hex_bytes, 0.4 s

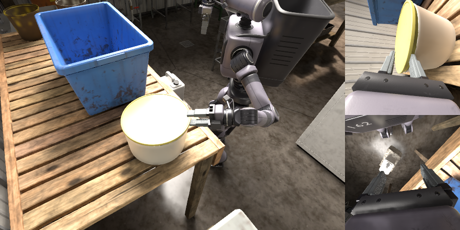R 197 502 1154, 0 100 0, -23 0 -97, 94. L 88 583 529, -95 26 19, 25 97 -5, 41. Camera 774, 2 73 68, 100 -2 0

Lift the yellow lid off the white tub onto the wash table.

800800800800800800000800800800800800800FE1
